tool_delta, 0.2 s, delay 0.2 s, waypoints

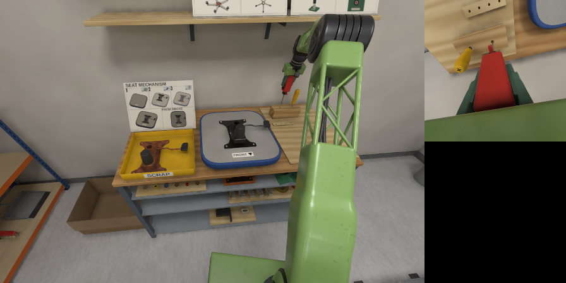R 465 498 1029, -3 98 20, -99 0 -12, 41. Base. Camera 1534, 0 69 72, 100 0 0

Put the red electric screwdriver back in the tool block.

R508500537500500500490 B500501500
